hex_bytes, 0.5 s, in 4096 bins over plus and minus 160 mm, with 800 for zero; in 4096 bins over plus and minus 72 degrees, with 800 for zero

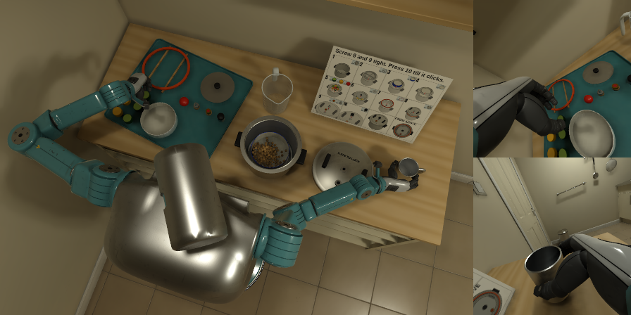R 563 1319 360, 54 45 71, 80 -1 -60, 61, tips 16 6 125, 21 82 125, 3 83 125. L -380 1144 603, 0 100 0, -15 0 -99, 33, tips 15 -22 124, 22 -71 125, 4 -71 125. Base. Camera 1395, -5 95 30, 100 5 0

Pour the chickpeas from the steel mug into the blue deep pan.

76E81185F7FE80681082E800800800800800800800800800800800800800800800A6B800800800800800800800800800800800800
